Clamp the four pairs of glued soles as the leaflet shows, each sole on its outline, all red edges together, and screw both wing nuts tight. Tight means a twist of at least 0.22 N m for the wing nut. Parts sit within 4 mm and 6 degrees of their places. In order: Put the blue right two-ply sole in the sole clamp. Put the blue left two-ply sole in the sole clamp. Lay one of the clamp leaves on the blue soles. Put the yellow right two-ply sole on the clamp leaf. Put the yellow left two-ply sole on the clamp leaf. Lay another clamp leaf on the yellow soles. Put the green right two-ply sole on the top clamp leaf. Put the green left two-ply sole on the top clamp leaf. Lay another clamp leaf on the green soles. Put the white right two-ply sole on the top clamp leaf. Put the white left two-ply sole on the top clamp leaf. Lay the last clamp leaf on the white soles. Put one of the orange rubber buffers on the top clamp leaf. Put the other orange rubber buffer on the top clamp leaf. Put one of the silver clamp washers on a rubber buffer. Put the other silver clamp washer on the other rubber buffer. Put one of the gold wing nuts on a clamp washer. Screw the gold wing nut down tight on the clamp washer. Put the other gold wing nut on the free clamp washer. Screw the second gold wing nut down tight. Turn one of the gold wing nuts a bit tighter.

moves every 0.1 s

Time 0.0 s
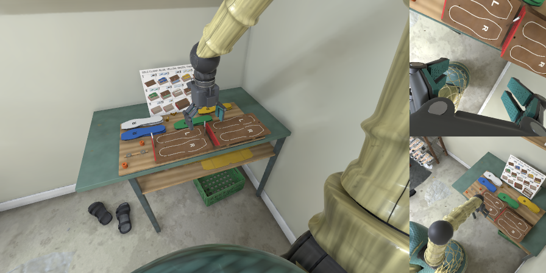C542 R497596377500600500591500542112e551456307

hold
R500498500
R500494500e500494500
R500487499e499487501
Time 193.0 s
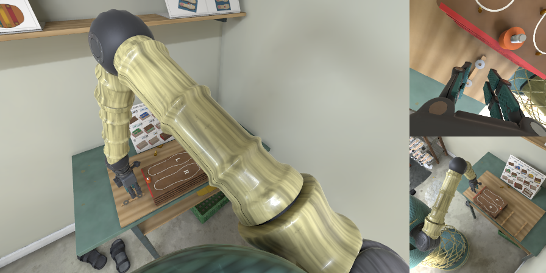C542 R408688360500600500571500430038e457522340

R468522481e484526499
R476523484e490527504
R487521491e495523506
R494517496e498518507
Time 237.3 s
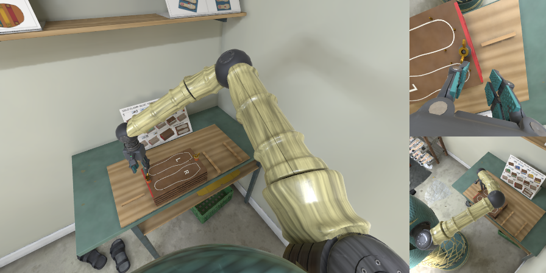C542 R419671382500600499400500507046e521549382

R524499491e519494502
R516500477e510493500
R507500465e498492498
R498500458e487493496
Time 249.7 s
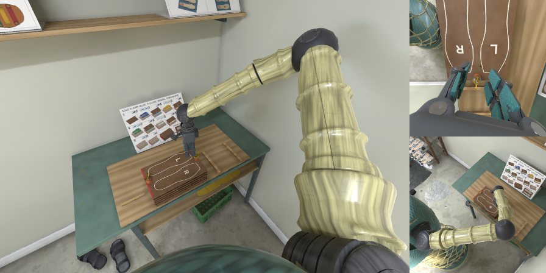C542 R479661403500600500469500595042e573535376

R524500515500465500500e526509496
R517499510500476500500e517506497
R508499505501487499500e508503499
R502499502501495499500e502501500
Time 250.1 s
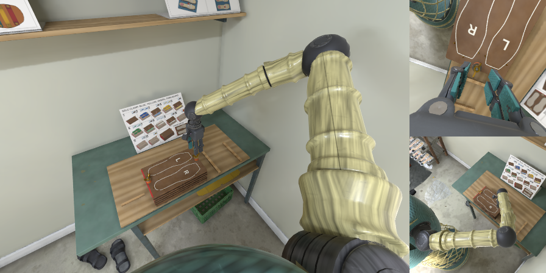C542 R486661407500600500441500581042e582538375

R499500500
hold
hold
hold
hold
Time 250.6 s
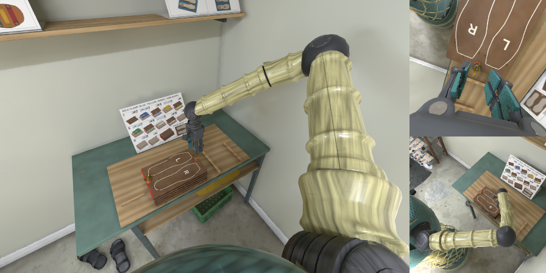C542 R486661407500600500441500580042e582538375

hold
R500500500
hold
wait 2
R500505499500505500479
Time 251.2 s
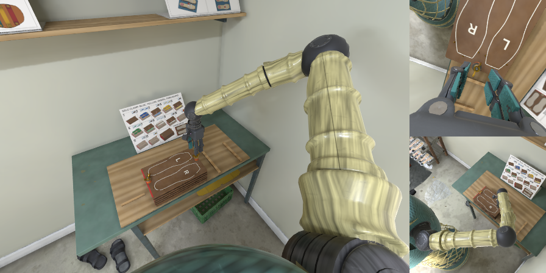C542 R486662407500600500441500581042e582538375

R500510499500510500500
R501515499500514500500
R501517499500519500485
R500517499500525500500e494505503
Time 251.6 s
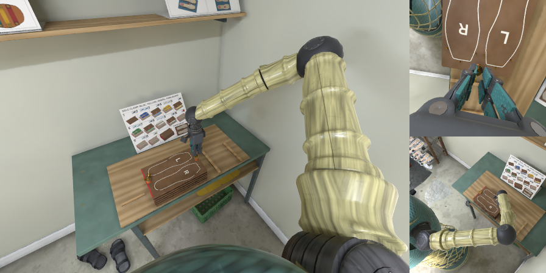C542 R486668407500600500464500593015e579540376

R500514499500532500500e494504503
R500508499500540500500e494498501
R499502500500547500500e493493500
R499500500500550500500
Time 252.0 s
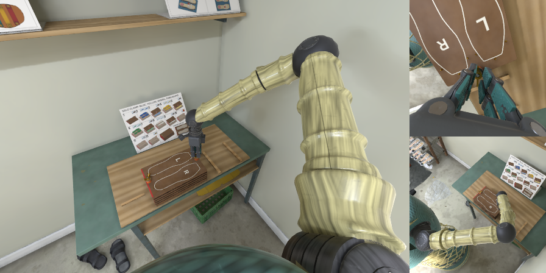C542 R486671407500600500526500597016e576539377

R499500501500550500500e492490499
R500500501500550500500e493492499
R500500501500550499500e491491499
R500499501500550499500
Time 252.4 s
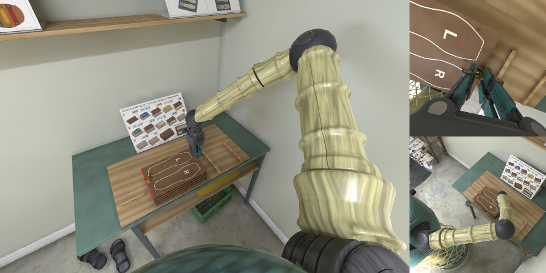C542 R486671406500600500585500552016e573535377

R500499501500549499500e488489499
R500499501500541500500
R501500501500532500500e493492499
R501499501500528499500
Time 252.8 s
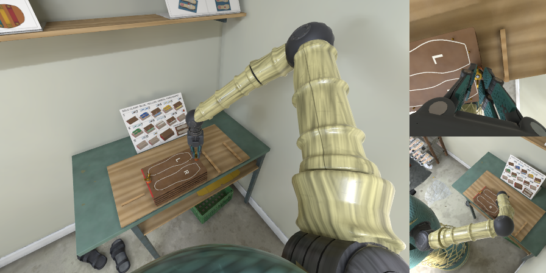C542 R486672407500600500600500497016e569532377

R501499501500527499500e492494499
R500500500501527500500
R501500500501526500500e492493498
R500499500500520499500
